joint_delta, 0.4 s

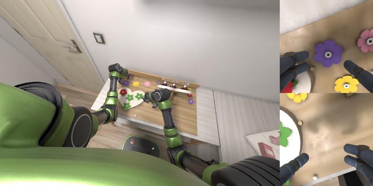R joints -31 2 117 24 -86 143, 431 35 98, 3 -1 -100, -31 -95 0, 62, tips 0 -40 139, 12 39 140, -12 39 140. L joints 15 19 86 26 -74 140, 627 323 49, -1 0 -100, 91 -42 0, 61, tips 0 40 139, 12 -39 140, -12 -39 140. Torso joints 621. Base. Camera 99 20 811, 49 14 -86, 28 -96 0

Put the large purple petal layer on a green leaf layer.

R662421595553444434499t500500500i500500500m500500500 L499500495503507497499t500500500i500500500m500500500 B500500500
